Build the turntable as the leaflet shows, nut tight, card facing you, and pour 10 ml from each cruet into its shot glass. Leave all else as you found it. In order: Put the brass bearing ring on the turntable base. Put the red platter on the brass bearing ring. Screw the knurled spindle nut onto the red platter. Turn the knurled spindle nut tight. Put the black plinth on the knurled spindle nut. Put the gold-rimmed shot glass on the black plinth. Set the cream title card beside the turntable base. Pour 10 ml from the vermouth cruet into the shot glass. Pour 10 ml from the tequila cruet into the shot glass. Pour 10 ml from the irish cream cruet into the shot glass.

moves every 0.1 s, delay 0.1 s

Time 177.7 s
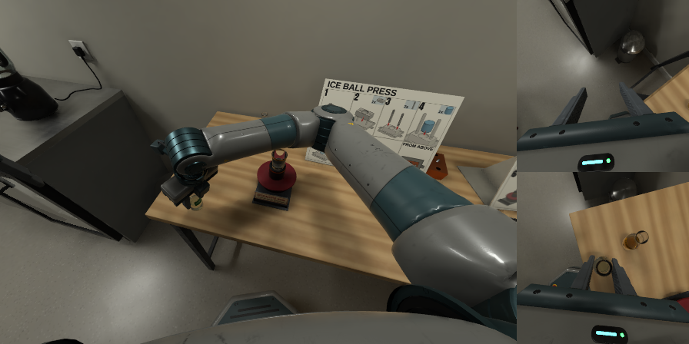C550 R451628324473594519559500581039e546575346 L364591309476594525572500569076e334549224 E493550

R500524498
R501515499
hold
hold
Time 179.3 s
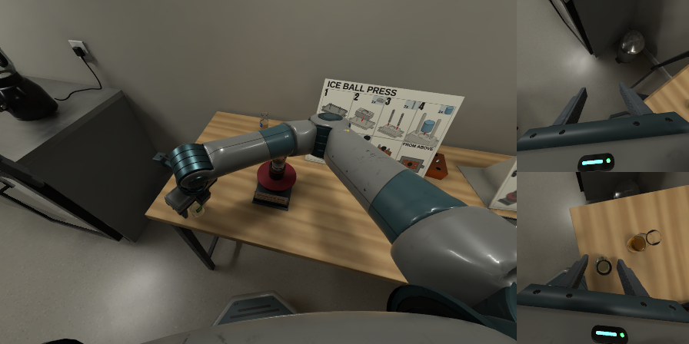C551 R450629324472594520558500582068e546577345 L364591309476594525572500569076e334549224 E493550

R501442505500502500500
R500438513500504500503
R499451532500510501500
R499468550501515501500
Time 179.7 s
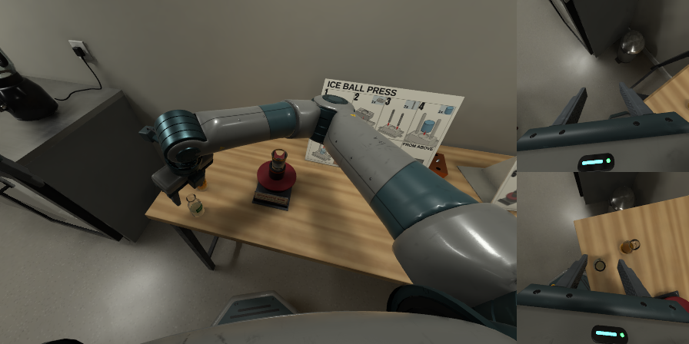C551 R450613327473594521560500580071e544568347 L364591309476594525572500569076e334549224 E493550

R499484560501518501500
R499492559501517501500
R500502544501513501500
R500509528501509501500
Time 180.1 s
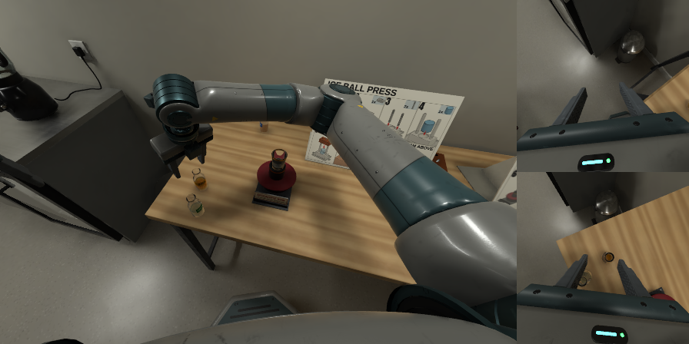C551 R449607345476594525574500568071e546562348 L364591309476594525572500569076e334549224 E493550

R501511513
hold
hold
hold
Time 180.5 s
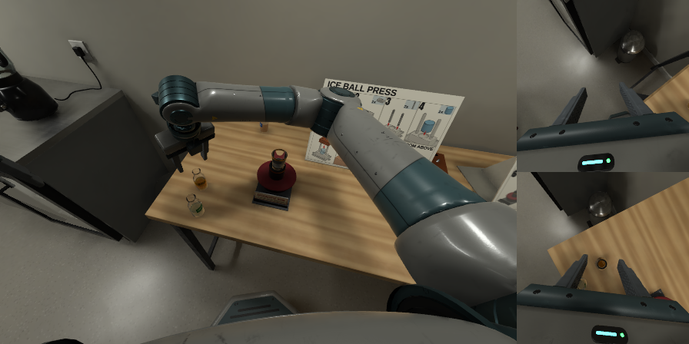C551 R449610350477593527577500563071e546564348 L364591309476594525572500569076e334549224 E493550

hold
R501510499
R501522499
R501535499
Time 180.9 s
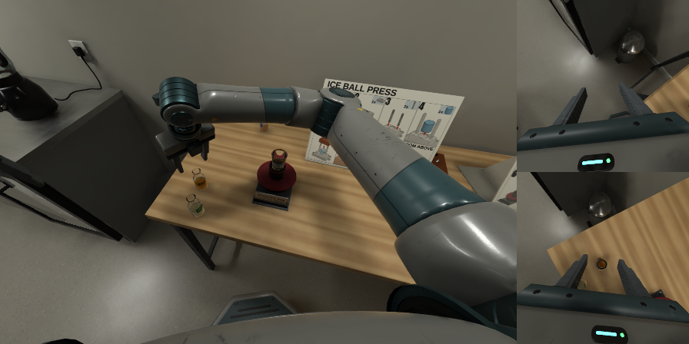C551 R449613350477593528577500563071e547565348 L364591309476594525572500569076e334549224 E493550

R501541500
R501543500
R501542499
R501535499
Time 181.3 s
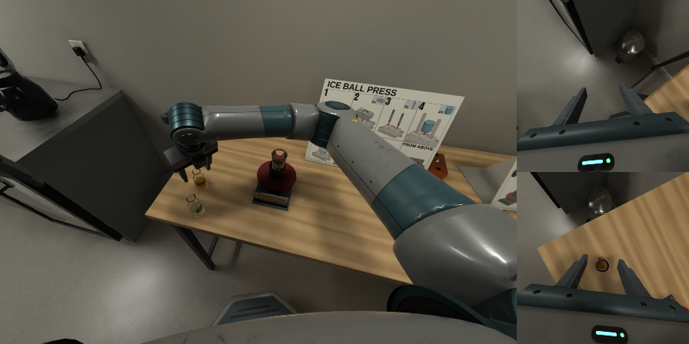C551 R449625350477593527577500563071e547572346 L364591309476594525572500569076e334549224 E493550

R501527499
R501516499
hold
hold
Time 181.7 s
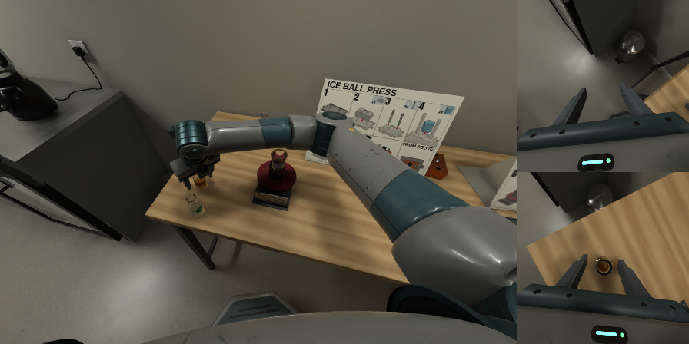C551 R449634350477593527577500563071e548578345 L364591309476594525572500569076e334549224 E493550

hold
R501499499501500500460
R501499499500500500460
R501499499500500500460
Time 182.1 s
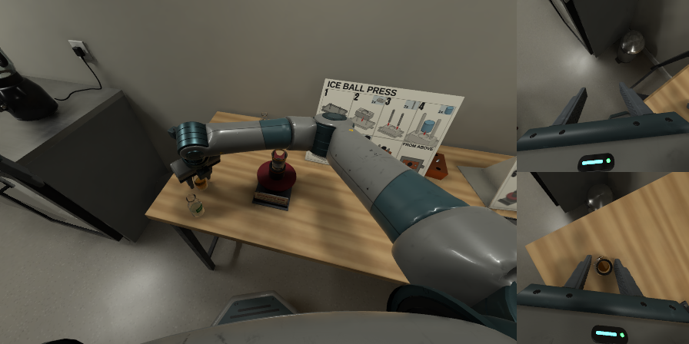C551 R449634350477593528577500563039e548578345 L364591309476594525572500569076e334549224 E493550

R501498499500500500490
R501498499500500500490
R501498499500500500490
hold
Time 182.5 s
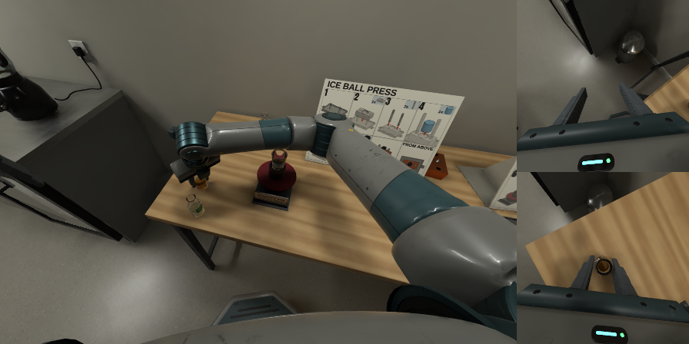C551 R449634350477593528577500563039e548578345 L364591309476594525572500569076e334549224 E493550

hold
hold
hold
R501487500
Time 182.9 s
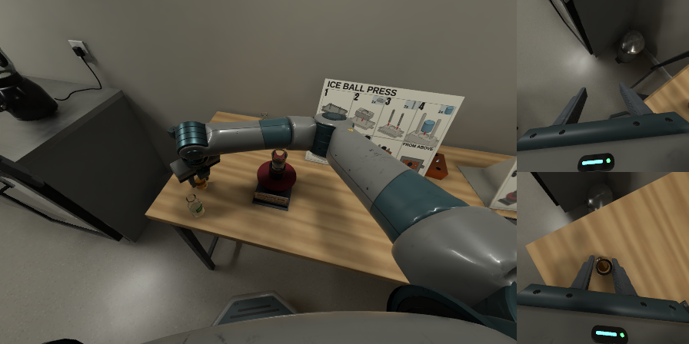C551 R449634350477593527577500563039e548578345 L364591309476594525572500569076e334549224 E493550

R502473500
R505455499499503500500
R511446497496506500500
R523452496490515501500
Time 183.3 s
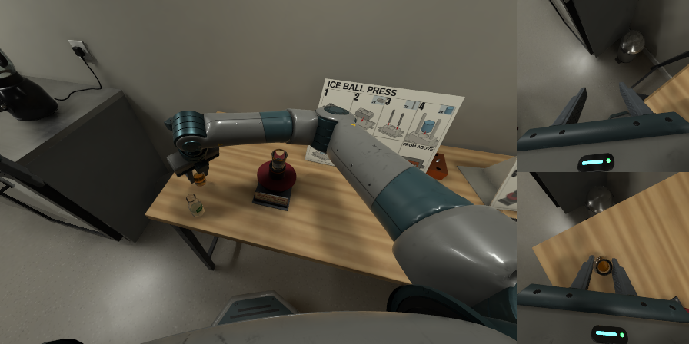C551 R449626350478594527578500562039e548575346 L364591309476594525572500569076e334549224 E493550

R535467495484523502500
R543481495479530502500e528501502
R546487494478532502500e533505501
R547488494477533502500
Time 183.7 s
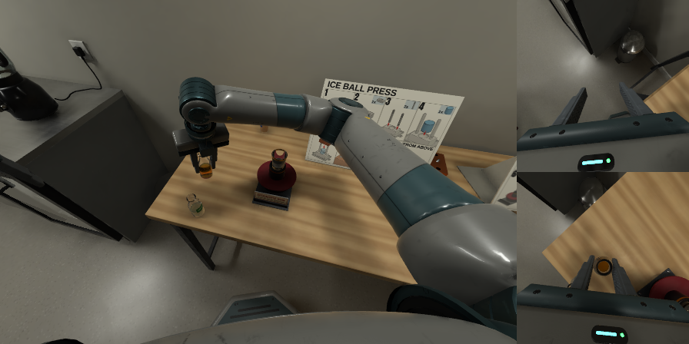C551 R462614349481597514593513535039e556570347 L364591309476594525572500569076e334549224 E493550

R547488493477533502500e541499500
R546488493477533502500e546495499
R546488494477533502500e547495497
R545487494477533502500e546499495
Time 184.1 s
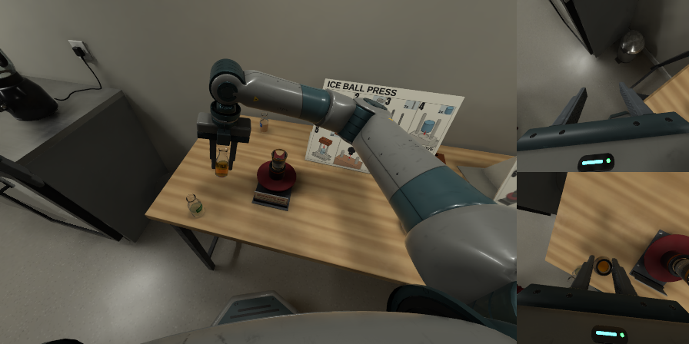C551 R476611347481598496598519495039e571570347 L364591309476594525572500569076e334549224 E493550

R545487494477533502500
R544487494477532502500
R544487494477532502500
R543487495477532502500
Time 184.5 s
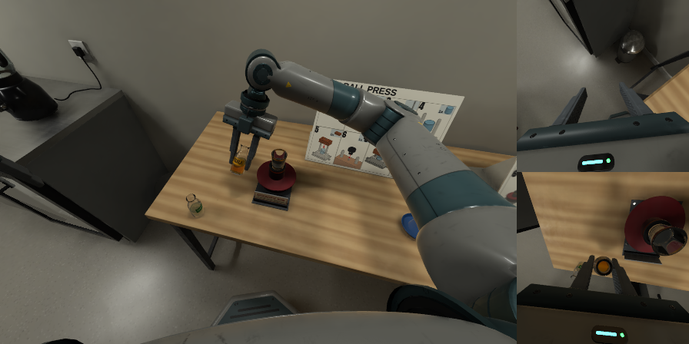C551 R490607345473594479588515456039e587572344 L363591309476594525572500569076e334549224 E493550

R541487495476531504500
R535490495474527508500
R528492495472521513500
R518497496473514518500
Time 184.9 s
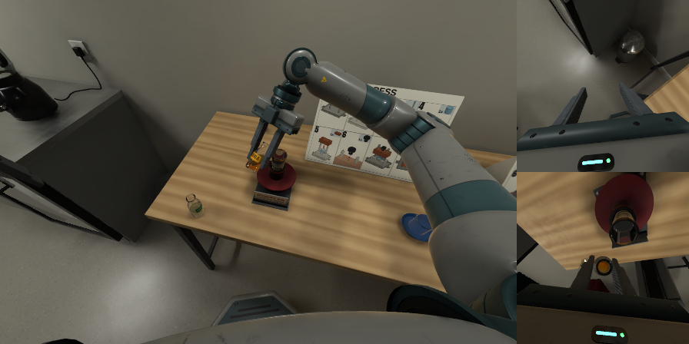C551 R501604344461586467571505430039e600575339 L363591309476594525572500569076e334549224 E493550

R509499497475507521500
R503501498481503520500
R500501498486501516500
R500501498492501510500
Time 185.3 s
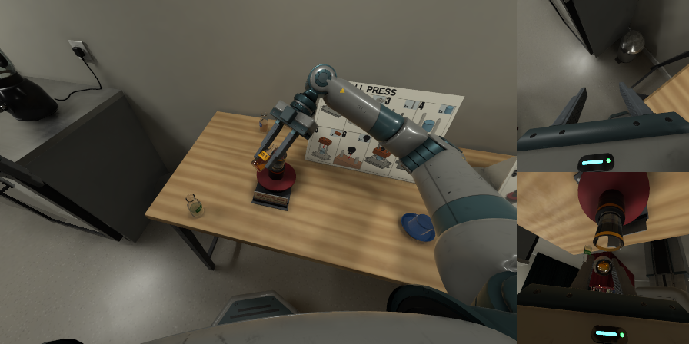C551 R503604343440562450564500423039e610588329 L363591309476594525572500569076e334549224 E493550

hold
R501499499499500502500
hold
hold
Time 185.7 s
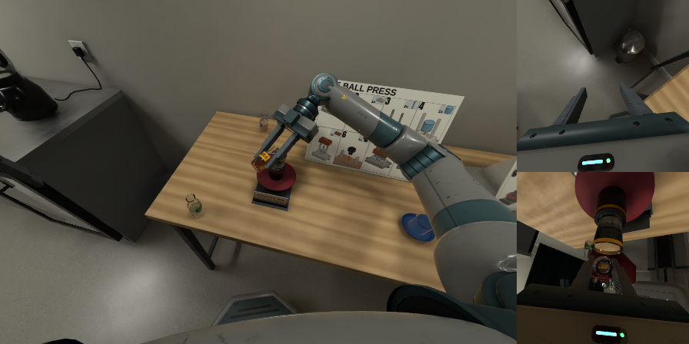C551 R503604343437558448563500423039e611590328 L363591309476594525572500569076e334549224 E493550

hold
hold
hold
hold
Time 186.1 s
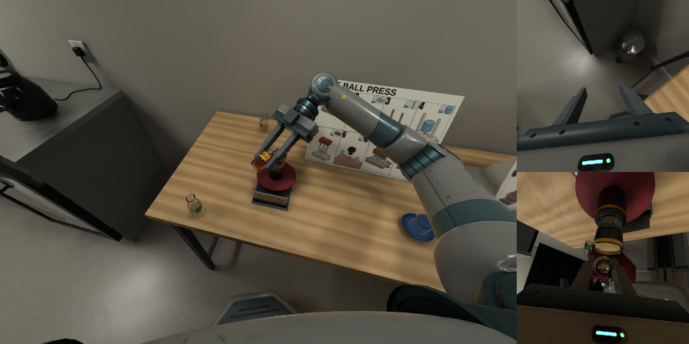C551 R503604343437558448563500423039e611590328 L363591309476594525572500569076e334549224 E493550

hold
hold
hold
R501498499498500502500
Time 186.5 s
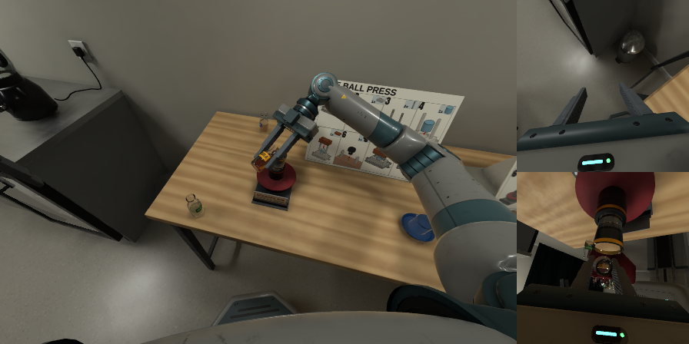C551 R503604343437558448563500423039e611590328 L363591309476594525572500569076e334549224 E493550

R501498499497500504500
R501497499496500505500
R501496499496500505500
R501496499496500505500
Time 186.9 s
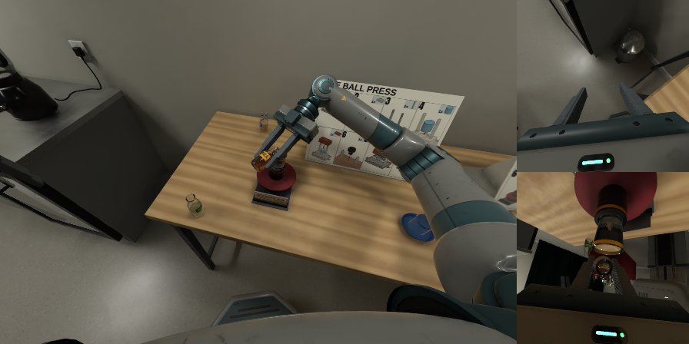C551 R503603343434553446563500423039e611592327 L363591309476594525572500569076e334549224 E493550

R500496498496500505500
R500496498496500505500
R501496499496500504500
R501495499497500504500
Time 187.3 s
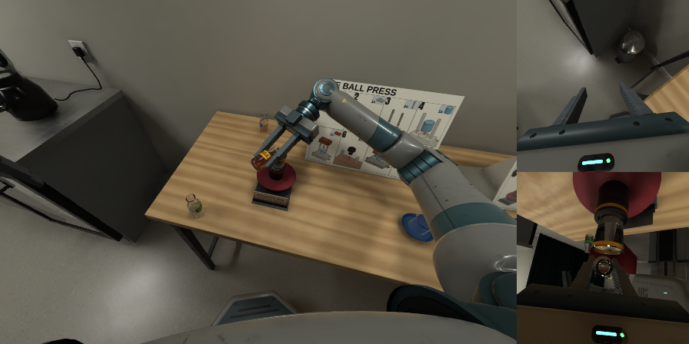C551 R503602343432547444563500423039e611593327 L363591309476594525572500569076e334549224 E493550

R501496499497500504500
hold
R501498499498500502500
hold
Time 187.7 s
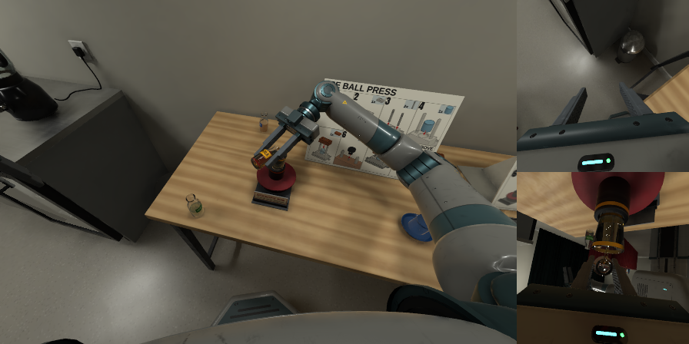C551 R503601343430543443563500423039e611595326 L363591309476594525572500569076e334549224 E493550

hold
hold
hold
hold
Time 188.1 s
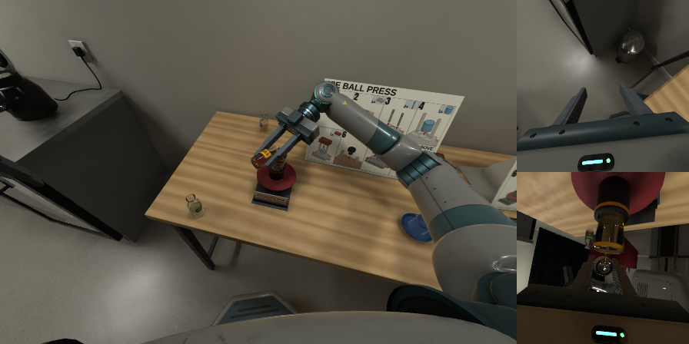C551 R503601343430542442563499423039e611595326 L363591309476594525572500569076e334549224 E493550

hold
hold
hold
hold
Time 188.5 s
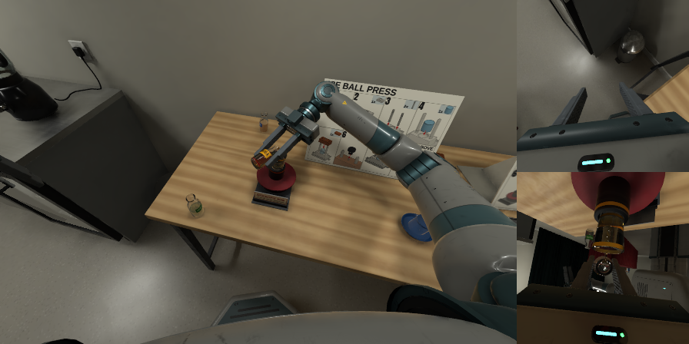C551 R503601343430542442563499423039e611595326 L363591309476594525572500569076e334549224 E493550

hold
hold
hold
hold
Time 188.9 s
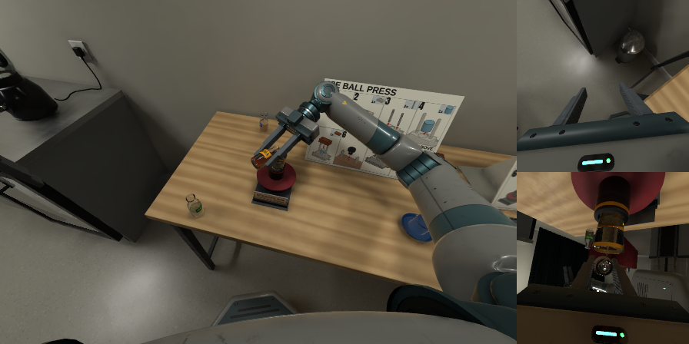C551 R503601343430542442563499423039e611595326 L363591309476594525572500569076e334549224 E493550

hold
hold
R501499499501500500500
R501500499502500499500
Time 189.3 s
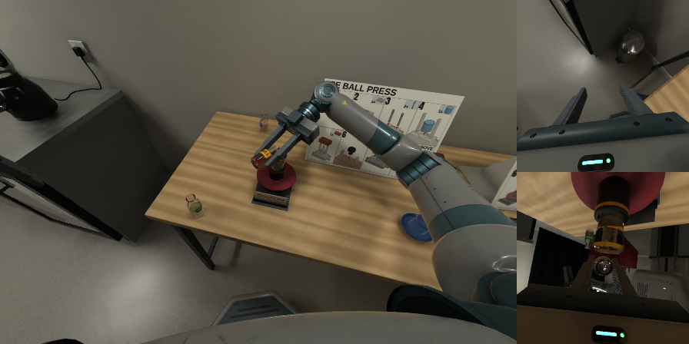C551 R503601343430542442563499423039e611595326 L363591309476594525572500569076e334549224 E493550

R501502499503500497500
R501503499505500495500
R502504499505500494500
R502502499504500495500
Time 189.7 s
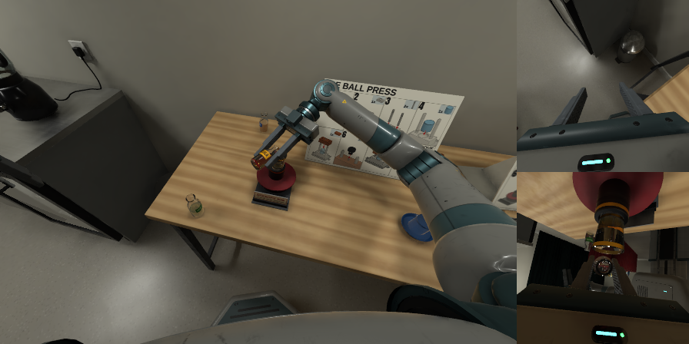C551 R503602343432548444563500423039e611593327 L363591309476594525572500569076e334549224 E493550

hold
hold
hold
hold
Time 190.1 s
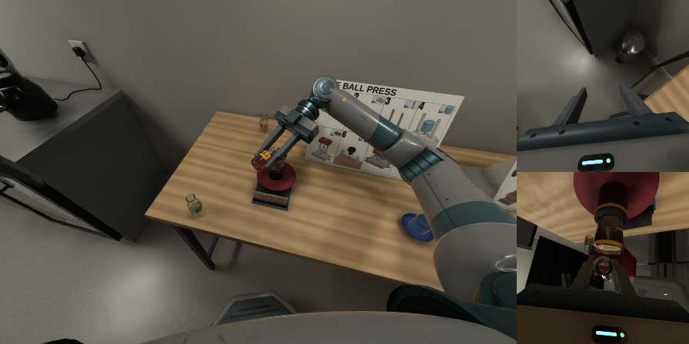C551 R503603343434551445564500423039e611592327 L363591309476594525572500569076e334549224 E493550

hold
hold
hold
hold
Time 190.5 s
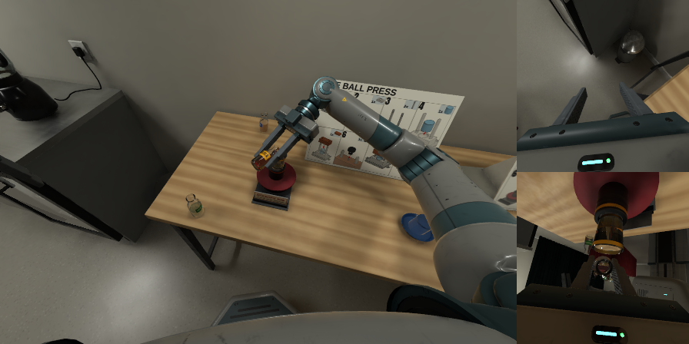C551 R503603343434551445564500423039e611592327 L363591309476594525572500569076e334549224 E493550

R501499499504500496500
R501499499508500491500
R502499500513500484500
R502499500517500480500
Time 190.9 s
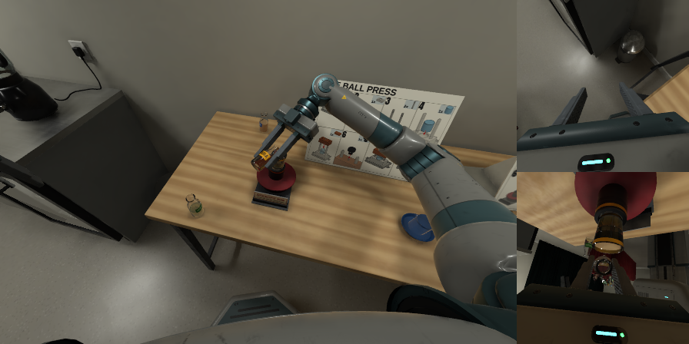C551 R503603343438559449563500423039e610588329 L363591309476594525572500569076e334549224 E493550

R498500501522497478500
R493502502526493478500
R484505503527485482500
R475509504527479487500
